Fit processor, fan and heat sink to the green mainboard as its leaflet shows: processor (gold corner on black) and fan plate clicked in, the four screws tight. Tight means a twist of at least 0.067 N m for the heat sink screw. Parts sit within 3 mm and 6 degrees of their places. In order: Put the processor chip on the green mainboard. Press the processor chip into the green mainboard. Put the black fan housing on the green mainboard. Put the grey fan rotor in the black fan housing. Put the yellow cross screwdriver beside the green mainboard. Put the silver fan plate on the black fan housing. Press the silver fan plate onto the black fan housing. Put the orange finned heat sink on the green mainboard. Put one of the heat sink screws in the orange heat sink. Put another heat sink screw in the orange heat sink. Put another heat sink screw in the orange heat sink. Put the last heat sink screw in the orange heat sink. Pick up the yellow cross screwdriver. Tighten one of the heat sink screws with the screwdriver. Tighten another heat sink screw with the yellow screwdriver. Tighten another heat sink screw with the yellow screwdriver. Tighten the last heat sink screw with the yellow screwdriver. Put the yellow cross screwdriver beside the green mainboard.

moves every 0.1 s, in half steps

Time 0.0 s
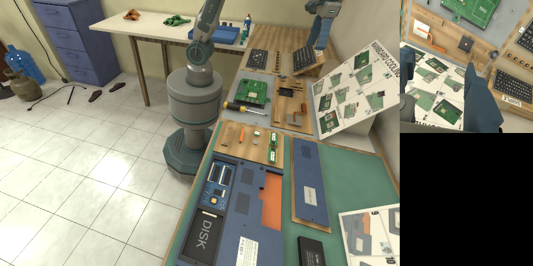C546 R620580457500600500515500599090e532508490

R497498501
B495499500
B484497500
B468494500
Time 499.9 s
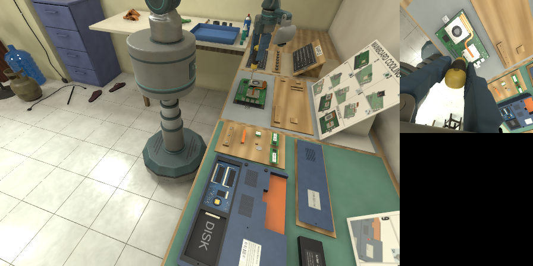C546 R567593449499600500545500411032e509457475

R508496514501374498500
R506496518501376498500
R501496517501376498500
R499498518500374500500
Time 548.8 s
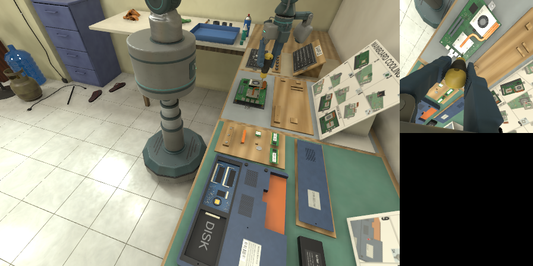C546 R575594436499600501600501503032e516463468

R499498486498626499500
R495498485497626501500
R492498486497626501500
R487498487497626501500
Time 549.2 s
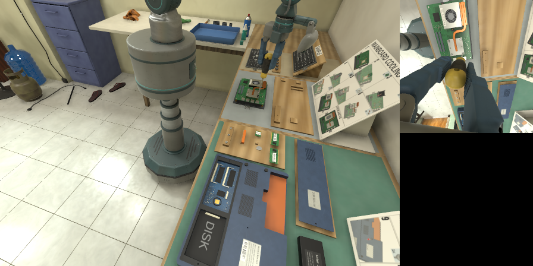C546 R575594433499600501566501425032e516464466

R485498491497626501500
R481498496497626501500
R482498499499618502500
R488494500499578502500
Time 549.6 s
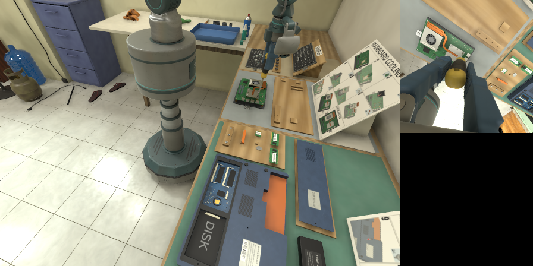C546 R572594431501600501486501401032e514463465

R495488501501524503500
R503486502501456503500
R510490503499406502500
R514496508500380500500
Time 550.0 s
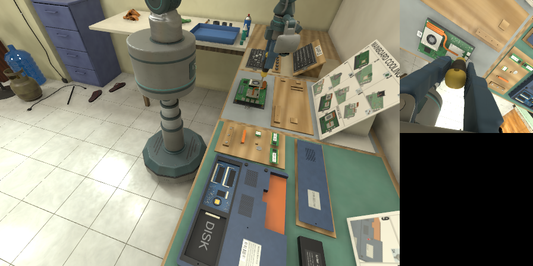C546 R573593431499600501503501400032e514463466

R513496513501376498500
R510496515501374498500
R509496517501374498500
R505498519501374498500
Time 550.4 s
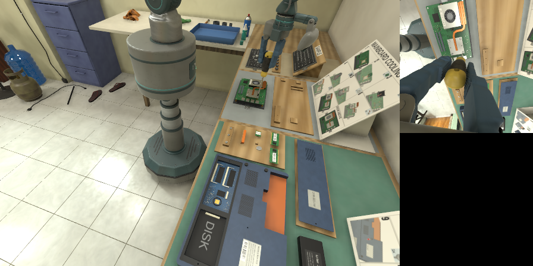C546 R575593433499600500579501438032e515463467

R501498517501376498500
R496496519501374498500
R494496517501374498500
R490496517500374500500
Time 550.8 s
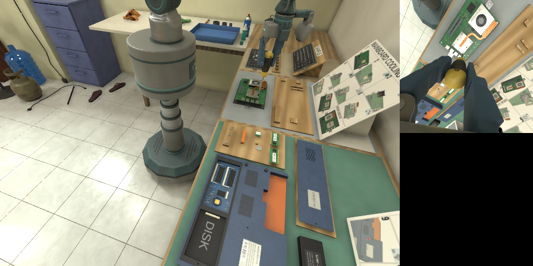C546 R575593437500600501598500520032e515462468

R487498513502374501500
R484496511502374501500
R483496509500374500500
R482496506500374500500
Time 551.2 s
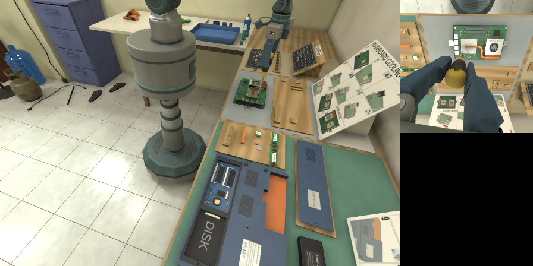C546 R573593439500600501547499588032e513461469

R482498503500374500500
R483498497500374500500
R484496492500374500500
R485496491500374500500
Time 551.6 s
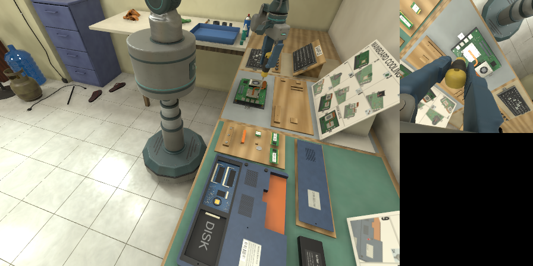C546 R570593438499600501462499593032e512460469

R486498489500374500500
R491498488500374500500
R494498487498382499500
R498498492498422499500
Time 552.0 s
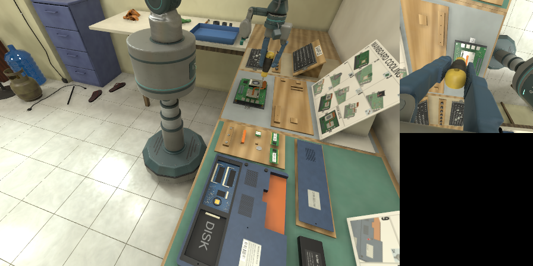C546 R568593435499600501405499532032e511460468

hold
R499496502500494500500
hold
hold
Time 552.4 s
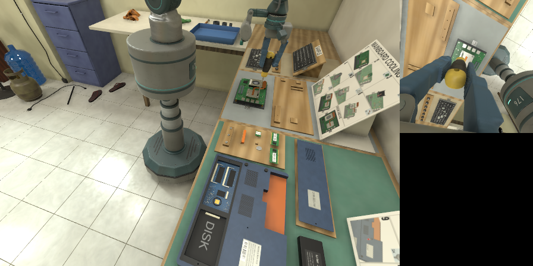C546 R568593435499600501402499518032e511460468

hold
R497500501
R497502501
R499506502
R498504503498506499500
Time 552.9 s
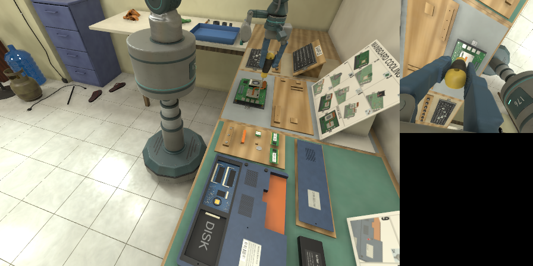C546 R568594435499600501402499518032e511461467

R499504509498546499500
R501504514500592500500
R504504516500622500500
R507504516500628500500
